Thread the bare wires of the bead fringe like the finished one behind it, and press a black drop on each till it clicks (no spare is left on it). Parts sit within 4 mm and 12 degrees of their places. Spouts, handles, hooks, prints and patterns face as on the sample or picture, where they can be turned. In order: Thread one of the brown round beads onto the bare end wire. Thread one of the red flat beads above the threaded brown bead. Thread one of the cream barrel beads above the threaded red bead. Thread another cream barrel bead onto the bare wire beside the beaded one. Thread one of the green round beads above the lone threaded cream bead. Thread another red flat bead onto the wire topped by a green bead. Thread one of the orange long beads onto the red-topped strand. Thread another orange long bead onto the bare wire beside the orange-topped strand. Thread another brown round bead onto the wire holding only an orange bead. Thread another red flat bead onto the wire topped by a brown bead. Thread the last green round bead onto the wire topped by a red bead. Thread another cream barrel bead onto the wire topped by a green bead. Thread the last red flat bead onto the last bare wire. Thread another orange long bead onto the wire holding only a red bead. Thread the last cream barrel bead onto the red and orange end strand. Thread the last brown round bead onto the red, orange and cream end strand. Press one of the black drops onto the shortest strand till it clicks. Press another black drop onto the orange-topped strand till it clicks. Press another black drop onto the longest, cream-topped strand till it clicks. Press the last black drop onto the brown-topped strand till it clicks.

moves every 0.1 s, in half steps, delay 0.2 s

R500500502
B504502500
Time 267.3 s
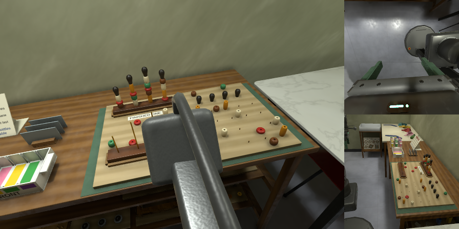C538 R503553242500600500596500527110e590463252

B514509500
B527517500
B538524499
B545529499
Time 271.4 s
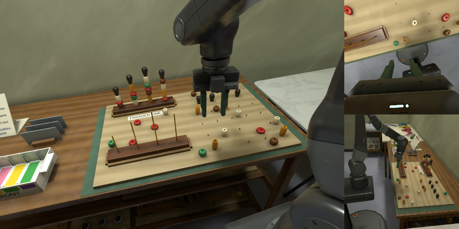C538 R522586356499599487600501499042e543466297

R500498500502500500500
hold
hold
R502500500
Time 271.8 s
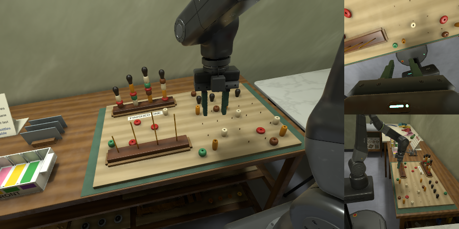C538 R522586357500599487600500499042e542466299

R514506499498498500500
R531512499494496501500
R560522501488494501500
R585532503483490498500
R597538505481488498500
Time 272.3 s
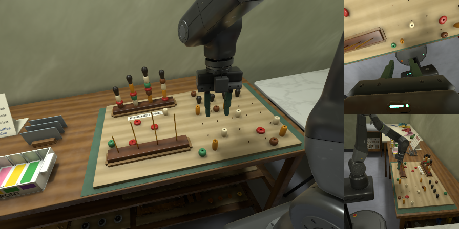C538 R525588357500599485600500501042e542466301

R602540506479486499500
R606540505479486497500
R604542505479486497500
R603544503480486494500
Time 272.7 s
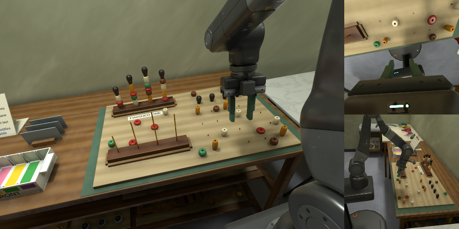C538 R545596358502596471600501509042e545470314

R599548504480486494500
R587554505483488496500
R572560502487490495500
R543552501493492495500
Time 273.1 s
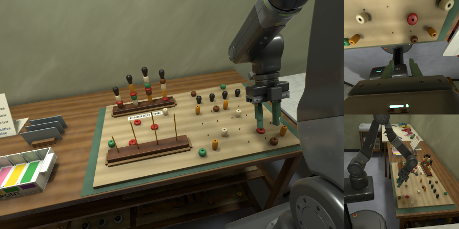C538 R568605359508590457598501519042e551478332

R516538500
R504518499
R500506498
hold
